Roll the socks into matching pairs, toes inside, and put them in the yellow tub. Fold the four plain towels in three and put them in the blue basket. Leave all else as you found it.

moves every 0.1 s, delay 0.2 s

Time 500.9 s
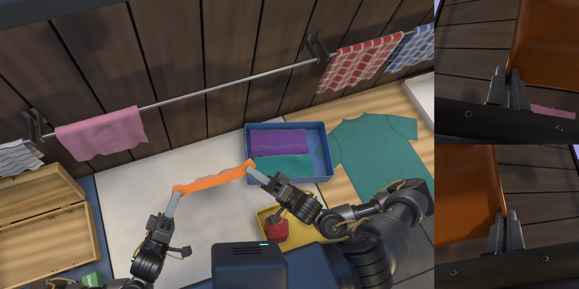C565 R521717332418463545515412455003e636723310 L474717315538464585484588544006e388743246

hold
hold
hold
hold
hold
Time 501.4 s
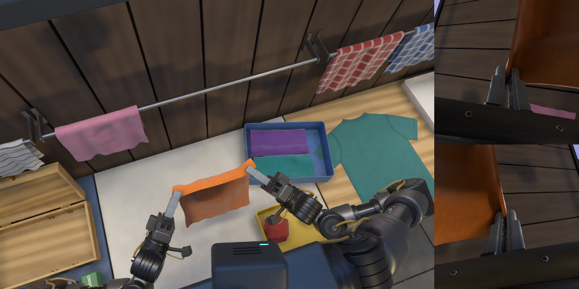C565 R521717332418463545515412455003e636723310 L474717315538464585484588544006e388743246

hold
hold
hold
hold
hold
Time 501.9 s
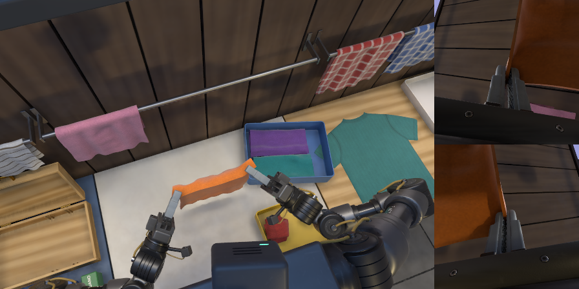C565 R521717332418463545515412455003e636723310 L474717315538464585484588544006e388743246

hold
hold
hold
hold
hold
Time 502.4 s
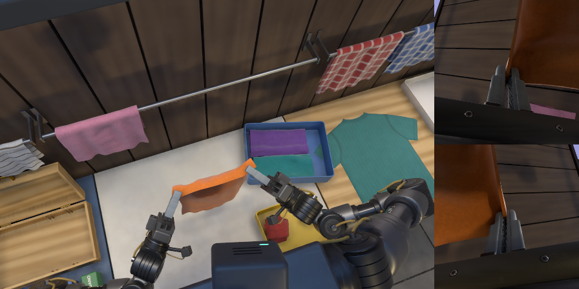C565 R521717332418463545515412455003e636723310 L474717315538464585484588544006e388743246

hold
hold
hold
hold
hold
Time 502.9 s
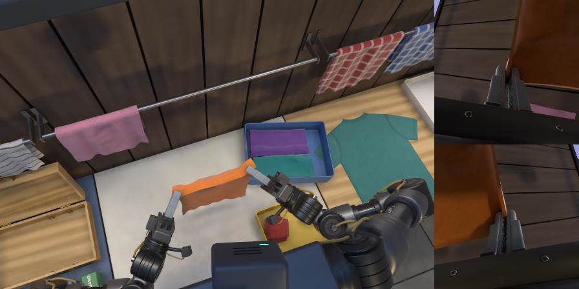C565 R521717332418463545515412455003e636723310 L474717315538464585484588544006e388743246

hold
hold
hold
hold
hold
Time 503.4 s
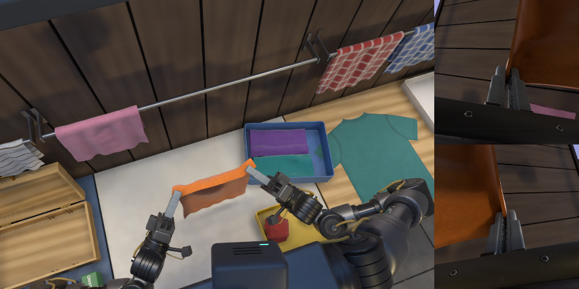C565 R521717332418463545515412455003e636723310 L474717315538464585484588544006e388743246

hold
hold
hold
hold
hold
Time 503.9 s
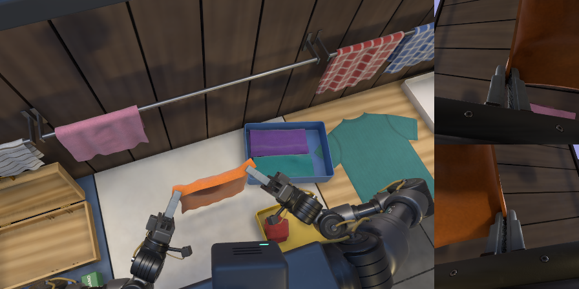C565 R521717332418463545515412455003e636723310 L474717315538464585484588544006e388743246

hold
hold
hold
hold
hold
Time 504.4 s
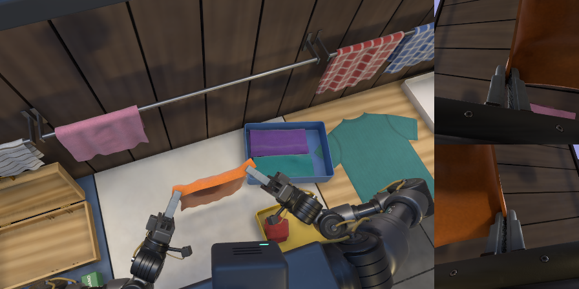C565 R521717332418463545515412455003e636723310 L474717315538464585484588544006e388743246

hold
hold
hold
R497501504499500500500 L496501503
R492502508 L492501508499500499500
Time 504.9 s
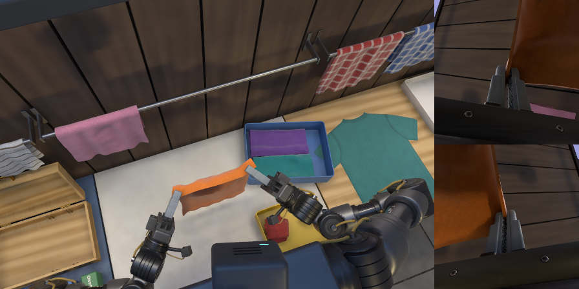C565 R521717332418463545515412455003e636723310 L474717315538464585484588544006e388743246

R487502513498501500500 L487502513498499499500
R484503517498502501500e483509512 L483503517
R482503520497502500500e480509514 L480504520498499499500
R479504522497502500500e479510514 L479504521498499499500
R479504523497502500500e477510513 L479504522498499499500
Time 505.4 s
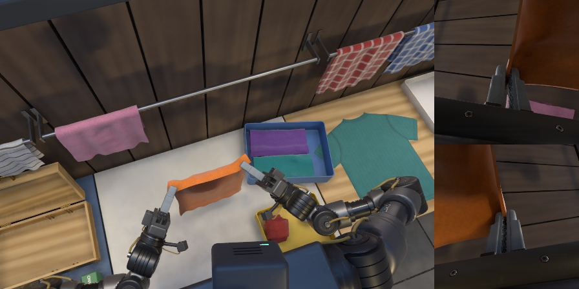C565 R516718336419463546516411457003e631726313 L470718319537465586485589543006e385740247

R479504523497503500500 L478504522498498499500
R480505521 L479504522498498498500e490486507
R481506520497502500500 L481505520498499498500e491487507
R483506519497502500500 L482505519498499499500e491488506
R483506519496502499500 L483507518497499499500e492490504
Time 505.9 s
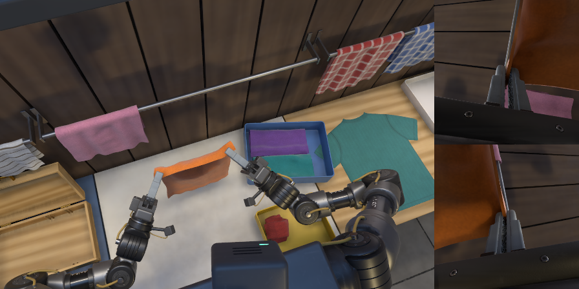C565 R505720348421465551514409460003e618731321 L458720332534467588486591539006e378732251

R484507518496502499500 L483507518497499499500
R483508519497502499500 L483508519497499499500
R483509519497502499500 L483509519497499499500
R484510519497502499500 L483510518497499499500
R485510518497502500500 L484510518497499499500
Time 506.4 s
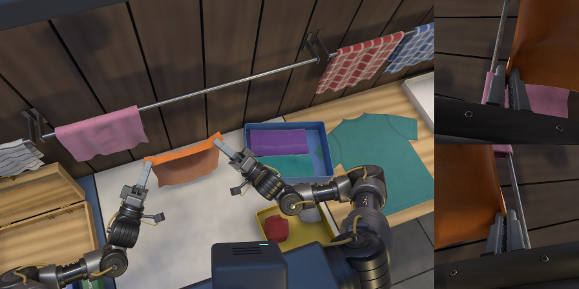C565 R497723357423468555513407464003e611733324 L450723340532470590487593536006e375728253

R486509516497502500500 L485509517497499499500
R487508515497502499500 L486508515497499499500
R489507513497501499500e487500506 L488507513498499499500
R491506510498501500500e489499505 L490506510498499499500
R493505507498501500500 L493505508
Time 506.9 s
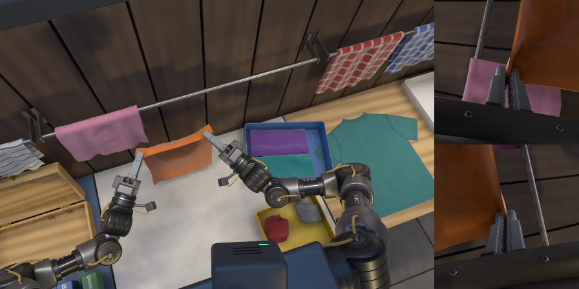C565 R490728366424471559511406469003e603736327 L443728349530474592489594531006e373725254

R496503504
hold
hold
hold
L500500500
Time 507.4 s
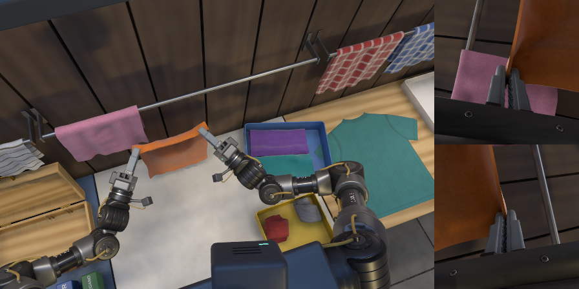C565 R486730369425473560511405471003e599736328 L440730352529475592489595529006e373724255

hold
hold
hold
hold
hold
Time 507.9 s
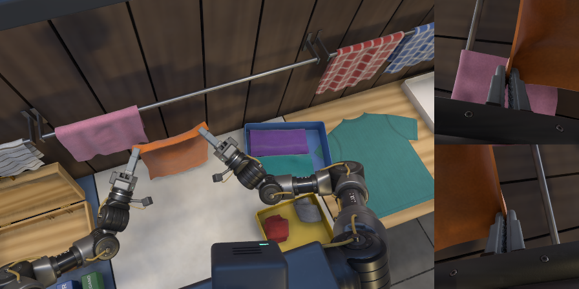C565 R486730369425473560511405471003e599736328 L440730352529475592489595529006e373724255

hold
hold
hold
hold
hold
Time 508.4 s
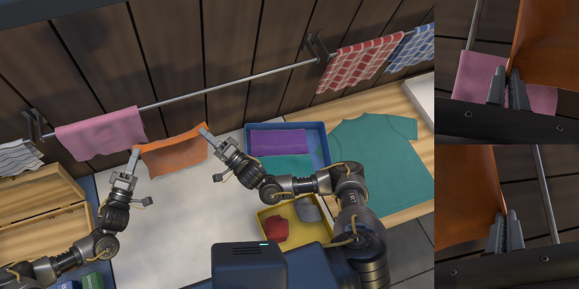C565 R486730369425473560511405471003e599736328 L440730352529475592489595529006e373724255

hold
hold
hold
hold
hold
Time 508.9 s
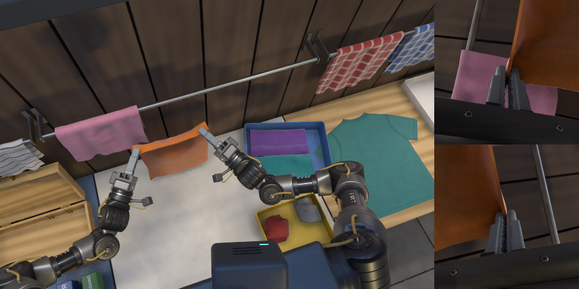C565 R486730369425473560511405471003e599736328 L440730352529475592489595529006e373724255

hold
hold
hold
hold
hold
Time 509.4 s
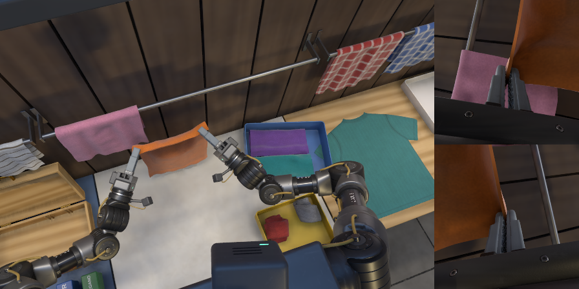C565 R486730369425473560511405471003e599736328 L440730352529475592489595529006e373724255

hold
hold
hold
hold
hold
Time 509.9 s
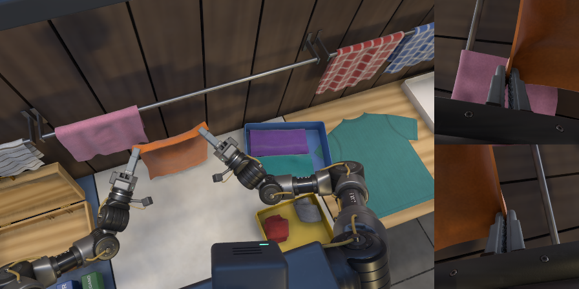C565 R486730369425473560511405471003e599736328 L440730352529475592489595529006e373724255

hold
hold
hold
hold
hold
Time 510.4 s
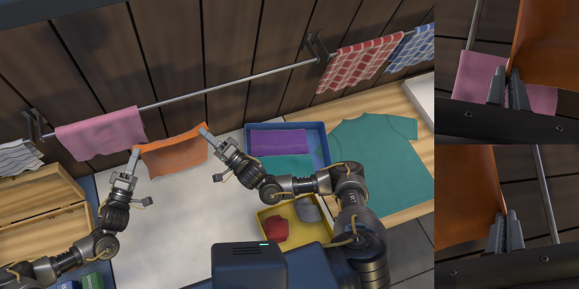C565 R486730369425473560511405471003e599736328 L440730352529475592489595529006e373724255

hold
hold
hold
hold
hold
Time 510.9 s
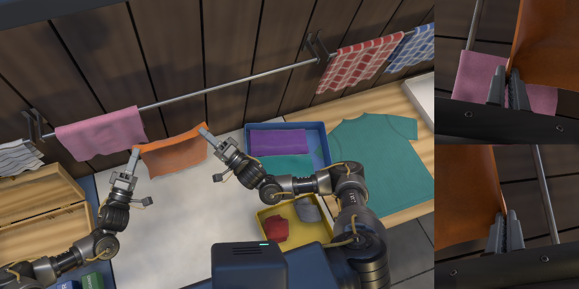C565 R486730369425473560511405471003e599736328 L440730352529475592489595529006e373724255

hold
hold
hold
R501504500 L500504499
R501508499 L500508499
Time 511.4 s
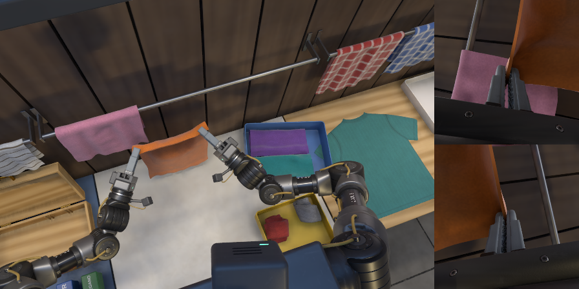C565 R486730369425473560511405471003e599736328 L440730352529475592489595529006e373724255

R501513498499500499500 L501512498
R501515497 L501515498499500499500e504506501
R501517497 L502517496e504506501
R502516496498500500500 L502516495498500499500
R504514492495499498500 L503514491496501499500
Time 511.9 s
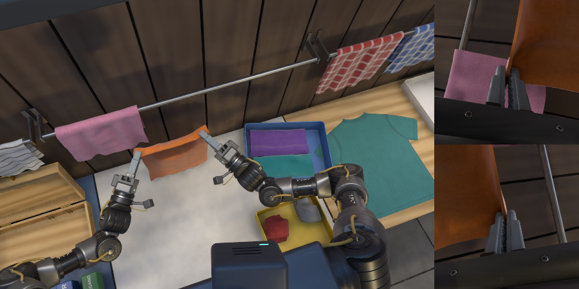C565 R487736368425474560510405472003e599738326 L440736351529476592490595528006e375727254

R505513486492497497500 L505512487493502498500
R507513481489494495500 L507512481489503497500
R508513477486493493500 L508514477485504496500
R509515477485493493500 L508515476483504494500
R509517477483494493500 L509517477482504493500
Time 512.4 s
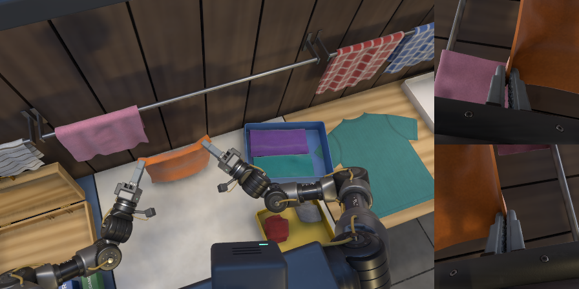C565 R489743361420488558505401487003e605737324 L443743344532488594495599514006e373726250

R508519479482496493500e516487503 L508519479482503493500
R508520479481497493500 L507521480481503493500
R508521479481497493500 L508521480481502493500
R508521480481498493500 L507521480481501493500e493490497
R508521480480500493500 L508520480481501493490e493490499
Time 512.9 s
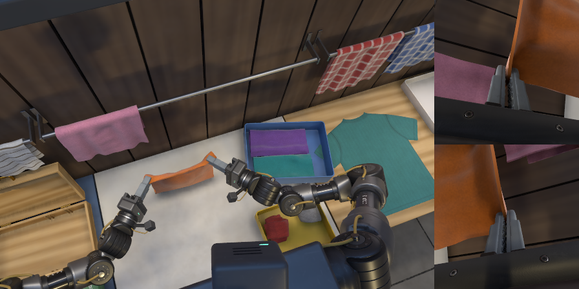C565 R494753350416515552494402518003e613731325 L447753333537514592507598482006e368722245

R508521481480501493500 L507520480481500493500e494490500
R507521480481501493500 L507521480481500493500
R507522480481501492500 L507522480481499494500
R509522479481502491500 L507523479480499495500
R509523478482502490500 L508523478480498496500
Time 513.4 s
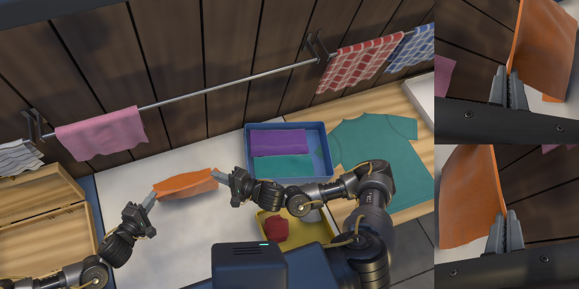C565 R497763340420541543483414549003e616727327 L450763323540538583519586452003e366718244

R509523477483502489500e492486517 L508523477480498497500
R509524477483503488500 L510524476480498498500
R509524476483503487500 L510524476479497499500
R508525475484504486500 L510524476479497500500e504489527
R509525475485504485500 L509525476479496501500e506488533
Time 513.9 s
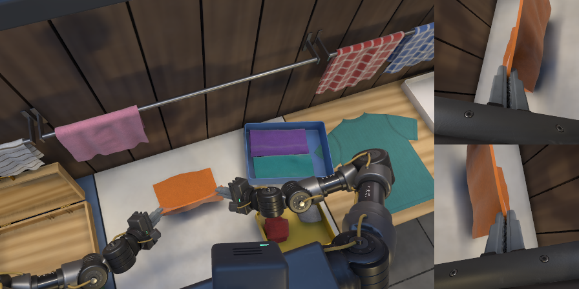C565 R502775329431566531473437572003e612721334 L455775312539562568525564427003e365715249

R509525475485504485500 L509525476480496501500e509487538
R509525476486504485500 L509524476480496502500
R509524478487505484500 L508523477481496502500
R509521480489504485500e432478523 L507521479483496503500
R508518483491504486500 L506518481485496503500e521492540
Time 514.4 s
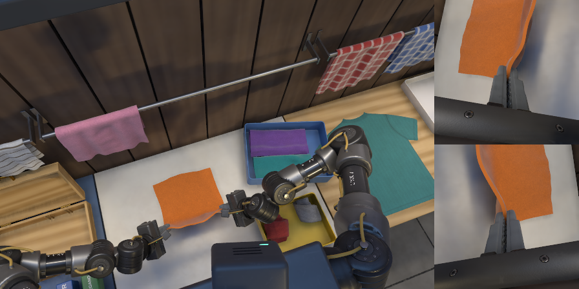C565 R505786318449584519467461586003e595713346 L459786301534581548529540413003e369711263

R506515485493503489500 L505514484487497502500e519496530
R504511488494503492500 L504511488490498502500e515499521
R503507492496501495500 L503506493494499501500
R501502497 L502502498
hold
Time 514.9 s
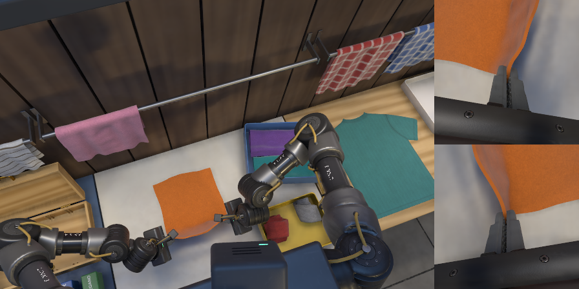C565 R508793311466594510467478592003e571707352 L461793294529590532533522408003e377708279

hold
hold
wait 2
R500503501498500499500 L499503501498500499500
R499506503496500499500 L498506504497500498500
R499509506494500498500 L496509507495500496500
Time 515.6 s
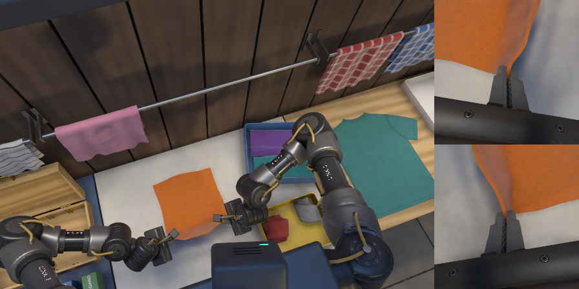C565 R509794310467594509466479592003e569707352 L462794293529591531533521408003e379708280

R499511507493500498500 L496512509493500495500
R498512508492500497500 L495513510492500495500
R497513509491500497500 L494513511492500495500
R496513512491500497500 L494512513491500496500
R496512515491500497500 L493512516491500496500
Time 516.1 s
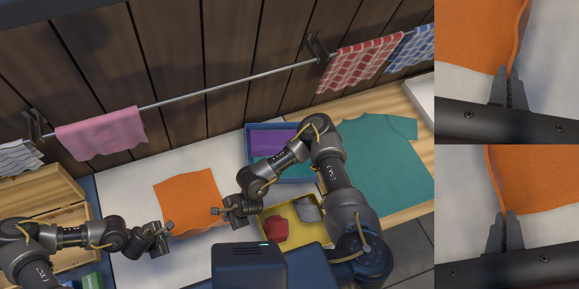C565 R508799313471596498466491594003e573707352 L460799297535591521534509406003e377707279

R494512518490500496500 L493512518490500496500
R493513521490500496500 L493512519490500496500
R492513521490500496500 L493512519490500497500
R493513518491500497500 L494513517491500497500
R495513515492500497500 L495513515491500497500e513502513
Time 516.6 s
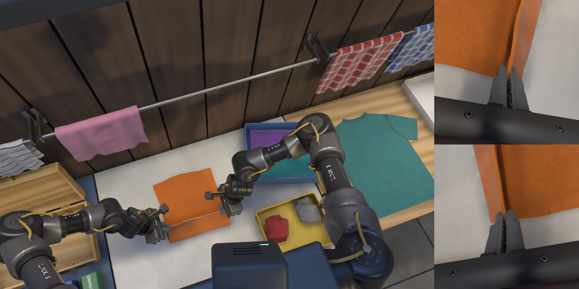C565 R505806323478596481466511593003e570707352 L456806307542591505534489407003e380706284

R496514513492500497500 L496514513492500497500e513502512
R496516512492501497500 L496515512492500498500
R496517511492501497500 L496517510492500498500
R496516510493500497500 L496516509493500498500
R497514509494500497500 L497514508494500497500
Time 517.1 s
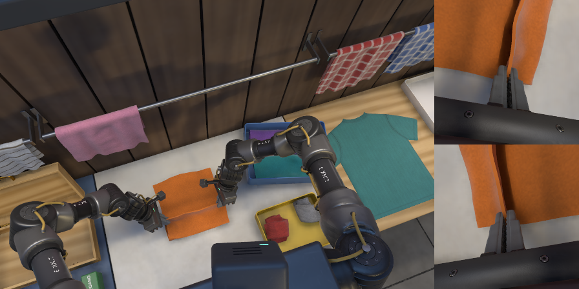C565 R502813329482593468467525591003e565710351 L454813313546589493533476409003e386707289

R498512506495500498500 L497512507495500498500
R498510505496500499500 L498509505496500499500
L499505503
L500501501499500500500
L500500500
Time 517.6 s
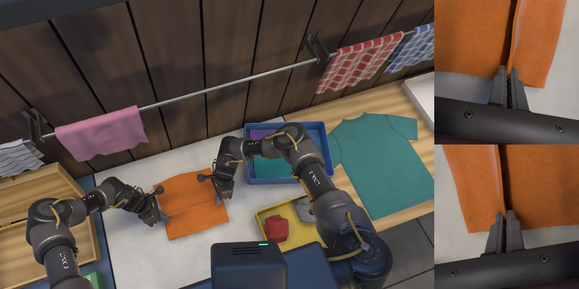C565 R501819333485590460468534588003e556714348 L452819317549586485532466412003e393712292

hold
hold
R500500501501500500514 L500500501501500500515
L500499501
R499499502502500501500 L499499502502500501500
R499499502503500501507 L499498502503500501506
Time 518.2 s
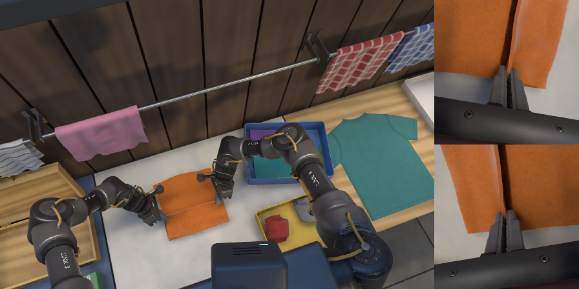C565 R501819333485590460468534589003e556714348 L452819317549586485532467412006e394712292

R499499503504500501500 L499498503504500501500
R499499504504500501504e502495503 L498498504504500502504
R498498506505500501500 L498499506504500503500
R497499508506500501503 L497499508505501504500
R496499510507499500500 L497499510505501506500
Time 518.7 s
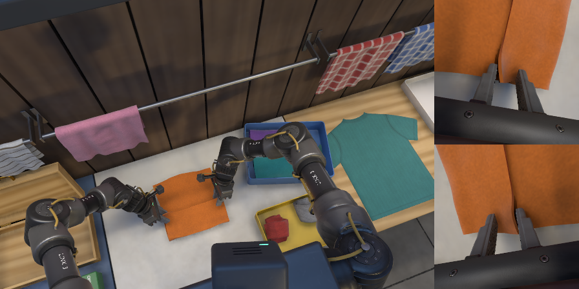C565 R500819335484592466467528590028e557712349 L452818318546588490533473410028e392711292

R495499512508499499500 L496499512504501508504
R494499514508499499500 L495499515504501509500
R495499516508499499500 L493499517504501509500
R494499520507500499500 L493499519504501509500
R492499523507500499503 L492499522504501509500
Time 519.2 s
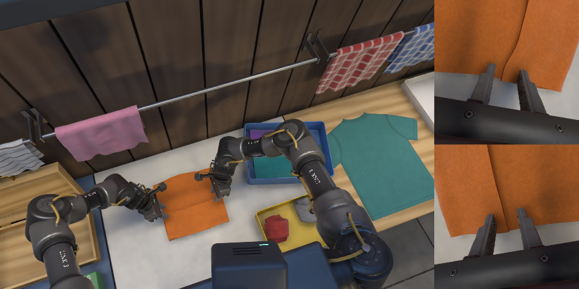C565 R498818340484596476466518593031e556711349 L450818324537593496534482408032e394709294

R490498527507500499500 L491499527503501509500e518492515
R490498530507500499500 L489499530503501509504e521492516
R489498531507500499500 L489499531503500508500e521494515
R490498530506500499500 L490498530503500507500
R491498525505499499500 L491498525503500506500
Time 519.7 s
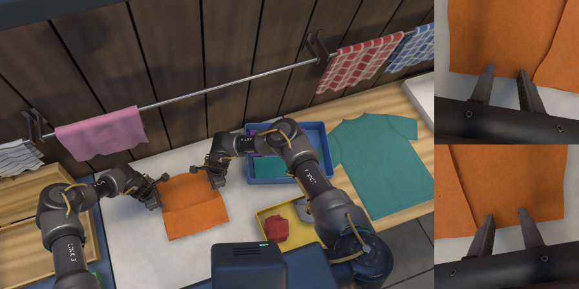C565 R494818354486598489466506594034e548709349 L445818337521598502534494406036e403705302

R494498519504500500500 L493499518502500505500
R496499510502500500500 L496500510501500503500
hold
L500500500500500501503
hold
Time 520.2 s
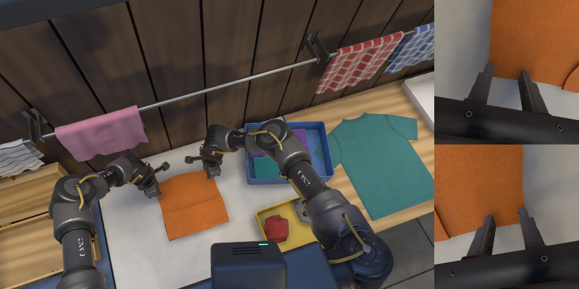C565 R490817363487599495466500594034e543708348 L441817347513599505534500406036e409705305

hold
L500500500500500500495
hold
hold
hold
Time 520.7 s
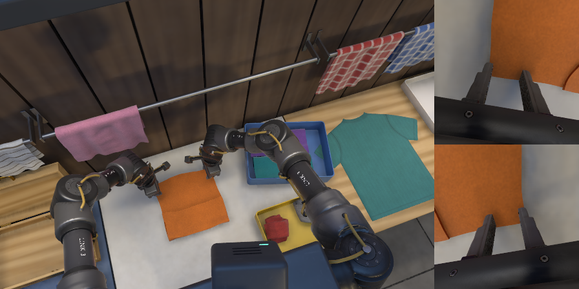C565 R490817363487599495466500594034e543708348 L441817347513599505534500406037e409705306

R500503501501500499500 L501503500500500501500
R501507501501500497500 L501507500499500502500
R502511501502500496500 L501511500499500504500
R502512503502500495500 L501512500498500505500
R501511502502500496500 L501510500498500505500
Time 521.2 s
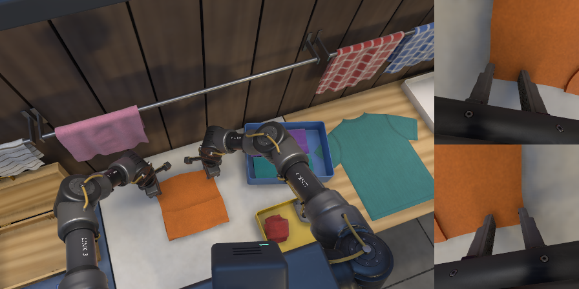C565 R491819363490599496466500594034e541709347 L442819347511599504534500406034e411706306

R501508501501500497500 L501508500
R501504501501500498500 L500504500500500502500
hold
R501502500
L500502500
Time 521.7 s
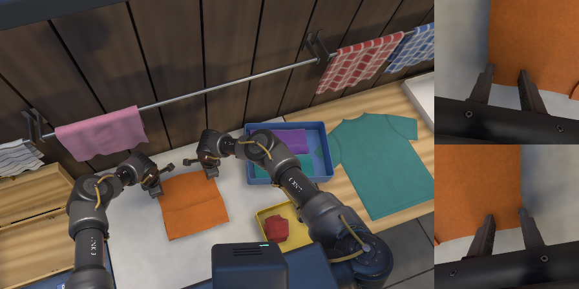C565 R491822364495600498466500594034e535712343 L442823347505600502534500406034e417709307

R501502500500500500497 L500502500500500500497
hold
hold
hold
R500502500500500500492 L500502500500500500492
hold
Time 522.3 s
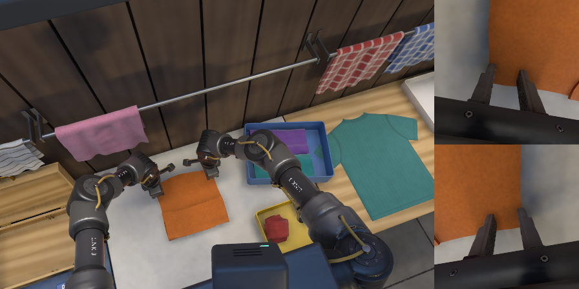C565 R491823364495600499466500594031e535712343 L442823347505600502534501406031e418709307

hold
hold
R500502500500500500490 L500502501500500500490
R500502500500500500490 L500502501500500500490
R500502501500500500503 L499502501500500500503
hold
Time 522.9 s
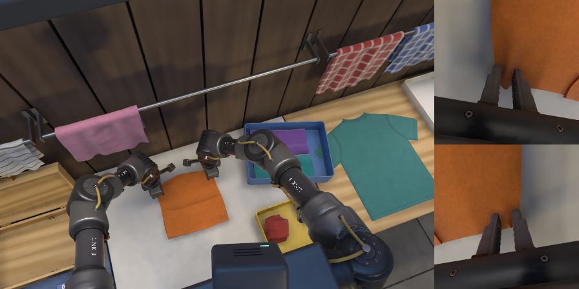C565 R491822364495600499466500594014e535712343 L442823347505600502534501406014e418709307

R500502500499500500491 L500502500500500500495
L500502500
R500502500500500500500
hold
R500502500500500500497 L499502500500500500497
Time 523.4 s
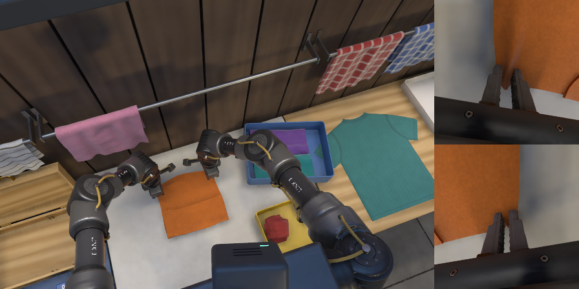C565 R491823364495600498466500594007e535712343 L442823347505600502534500406008e418709307

hold
hold
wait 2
R500502500500500500490 L499502500500500500490
hold
hold
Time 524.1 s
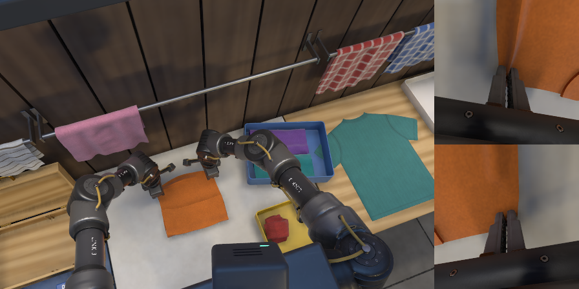C565 R491823364495600498466500594004e535712343 L442823347505600502534501406004e418709307

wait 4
R501497498500500502500 L500497499501500498500
R501491496500500504500 L501492497502500497500
R501484494500500507500e528484518 L502485494504500495500
R502478491500500508500 L503480492506500494500
R503476489501500508500 L503478491506500495500
